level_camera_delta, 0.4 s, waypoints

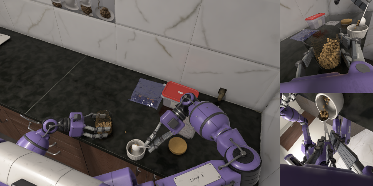R 83 801 455, -67 50 -55, 74 41 -53, 13. L -135 884 613, 92 29 26, 28 0 -96, 88. Camera 942, 4 73 68, 100 -5 0

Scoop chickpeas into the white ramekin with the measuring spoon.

R502501506475519514487 L500502500500500500482
